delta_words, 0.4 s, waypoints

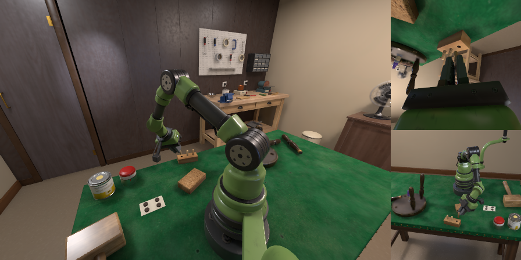R -86 347 570, 37 84 39, -92 29 25, 8. Camera 441, 0 41 91, 100 0 0

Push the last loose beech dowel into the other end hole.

R right 9 down 7 away 16 tipaway 2 cw 25 tipleft 17 close 8
